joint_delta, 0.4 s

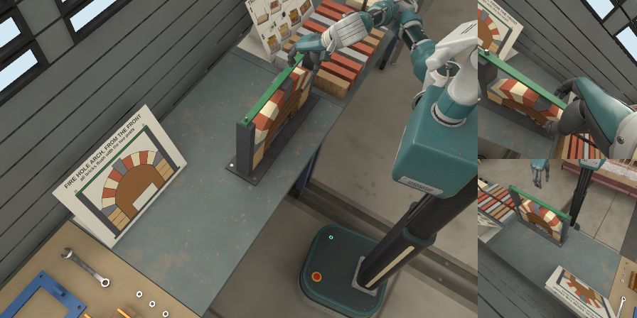R joints 77 59 -57 134 62 -102 72, 455 -170 422, 2 -1 -100, 99 -15 2, 60, tips 15 9 124, 24 84 125, 7 84 125, -10 40 66, -21 39 59. Torso joints 884. Base. Camera 263 737 1369, 21 -47 -86, -91 -42 1

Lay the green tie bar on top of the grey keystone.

R565532511594603455576500t500500500i500500500m500500500r500500500l500500500 B500500500
